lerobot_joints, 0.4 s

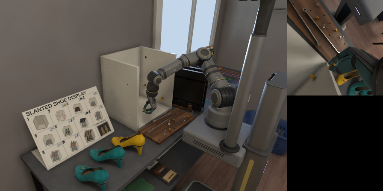R joints 36 53 84 114 119 -64 72, 427 188 158, 68 8 -73, -73 5 -68, 2, tips 12 32 104, 20 44 105, 5 50 105. Torso joints 574. Base. Camera -232 986 773, 58 -68 -45, -76 -65 2
{"j1.pos": 35.5, "j2.pos": 53.0, "j3.pos": 84.0, "j4.pos": 114.0, "j5.pos": 118.5, "j6.pos": -64.2, "j7.pos": 71.7, "grip.pos": 3, "thumb_x.pos": 12.5, "thumb_y.pos": 32.1, "thumb_z.pos": 104.3, "index_x.pos": 20.3, "index_y.pos": 44.1, "index_z.pos": 105.4, "middle_x.pos": 4.7, "middle_y.pos": 49.5, "middle_z.pos": 105.1, "t1.pos": 574.3, "forward.pos": 0.0, "left.pos": 0.0, "turn_left.pos": 0.0}

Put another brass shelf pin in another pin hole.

{"j1.pos": 41.2, "j2.pos": 48.9, "j3.pos": 86.7, "j4.pos": 116.7, "j5.pos": 107.4, "j6.pos": -59.9, "j7.pos": 58.7, "grip.pos": 0, "thumb_x.pos": 12.1, "thumb_y.pos": 41.1, "thumb_z.pos": 101.3, "index_x.pos": 19.1, "index_y.pos": 40.2, "index_z.pos": 104.0, "middle_x.pos": 4.7, "middle_y.pos": 44.0, "middle_z.pos": 102.8, "t1.pos": 574.3, "forward.pos": 0.0, "left.pos": -0.1, "turn_left.pos": 0.0}
